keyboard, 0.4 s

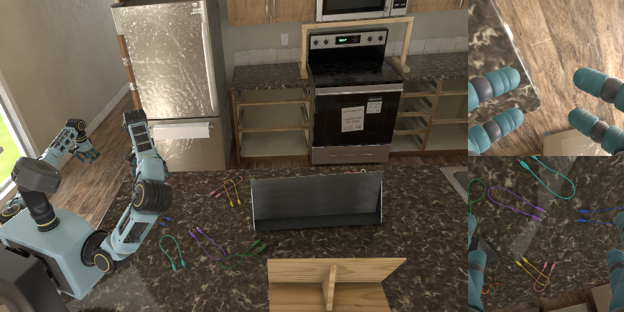R -370 697 1009, 0 100 0, -91 0 42, 112, tips 19 -64 131, 19 65 131, -19 65 131, -19 -65 131. L -850 927 1484, 0 100 -1, -91 0 42, 36, tips 19 26 111, 19 -26 110, -19 -26 110, -19 26 110. Base. Camera 1146, -5 54 84, 100 8 0

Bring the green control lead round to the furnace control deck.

R> d42 f47 s38 e3 x35 thumb 0 15 0 index 0 -14 0 middle 0 -14 0 ring 0 14 0
